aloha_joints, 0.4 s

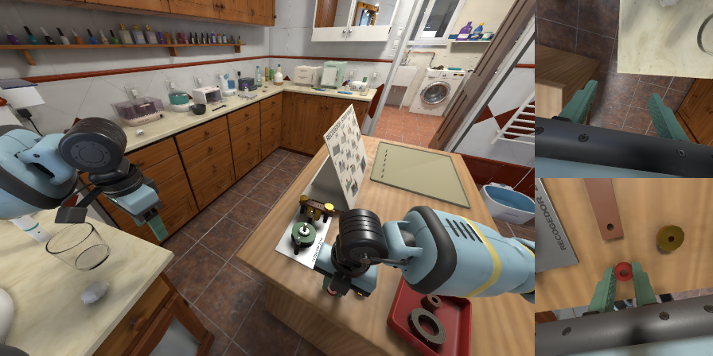R joints 107 35 -90 118 -103 88 -76, 418 -116 17, 0 0 -100, -36 -93 0, 23. L joints 113 67 -72 122 94 -101 34, 427 317 151, 1 0 -100, 36 93 0, 69. Torso joints 372. Base. Head 9 37. Camera 212 13 488, 79 12 -60, 15 -99 0
[1.974, 1.163, -1.254, 2.121, 1.642, -1.769, 0.588, 0.63, 1.866, 0.613, -1.573, 2.066, -1.793, 1.539, -1.322, 0.21, 0.372, 0.000, 0.000, 0.000, 0.152, 0.649]

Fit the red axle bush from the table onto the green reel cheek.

[1.974, 1.163, -1.254, 2.119, 1.642, -1.768, 0.586, 0.63, 1.959, 0.558, -1.530, 1.981, -1.682, 1.585, -1.359, 0.12, 0.372, 0.000, 0.000, 0.000, 0.152, 0.649]
